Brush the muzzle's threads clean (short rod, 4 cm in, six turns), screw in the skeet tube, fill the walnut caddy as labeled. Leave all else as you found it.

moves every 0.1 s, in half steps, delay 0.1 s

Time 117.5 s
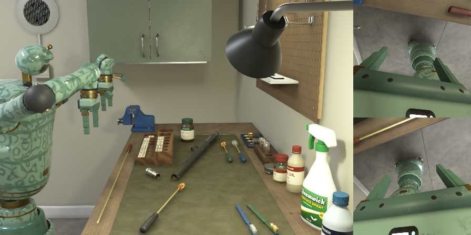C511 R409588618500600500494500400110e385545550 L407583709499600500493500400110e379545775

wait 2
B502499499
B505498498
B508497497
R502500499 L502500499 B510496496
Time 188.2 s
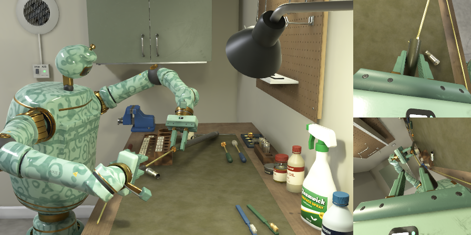C511 R470589516532512594492599490034e383569482 L492599582479578441405500533028e472539679

R497500500462488399500
R497498500461488397500
R497498500460488395500
R497498502461486397500
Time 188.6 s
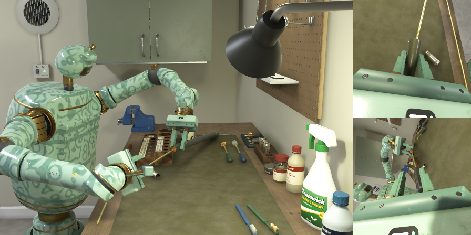C511 R470589516533512594564570469034e382572482 L492599582479578441405500533028e472539679

R497498502461486397500
R498498501461488397500
R497498500461488397500
R497498500460486395500e500502500
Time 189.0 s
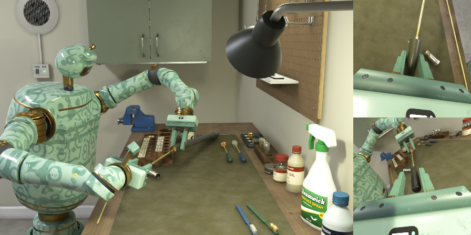C511 R470589516532512594594506467034e382574482 L492599582479578441405500533028e472539679

R497498500460486395500
R498498501463488396500
R498498501463488396500
R497498500461486397500
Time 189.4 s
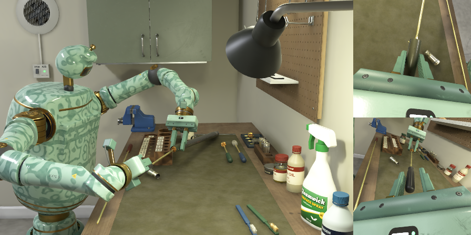C511 R470589516533511594570430484034e382575482 L492599582479578441405500533028e472539679

R497498500461486397500
R498498501461488397500e497502500
R498498501461488397500
R497498502461486397500
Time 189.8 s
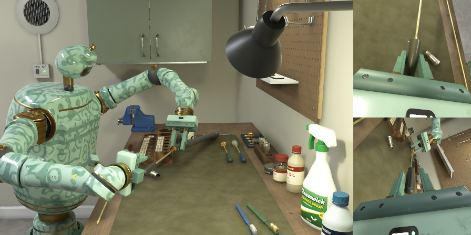C511 R470589516532512594491402515034e382576482 L492599582479578441405500533028e472539679

R497500502461486394500
R498498501461486394500
R497498500461488394500
R497498500461488397500
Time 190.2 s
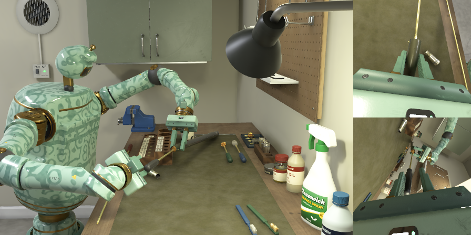C511 R470589516532511594430436532034e382579482 L492599582479578441405500533028e472539679

R498498501461486397500e501504502
R498498501461486404500
R498498501464490445500
R498500501463496487500
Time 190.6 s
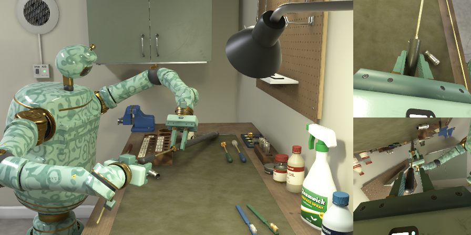C511 R470589516532516593405499533034e382579482 L492599582479578441405500533028e472539679

R497498500458500511500
R496500498451500519500
R496500498448500521500
R497500500448500521500
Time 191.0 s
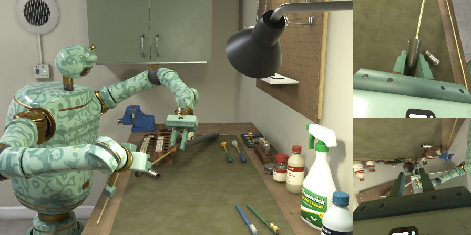C511 R470590515527555579405500532034e383574482 L492599582479578441405500533028e472539679

R497500500448500521500e528462504
R496498498449500518500
R498498497455500516500
R498498497464500515500
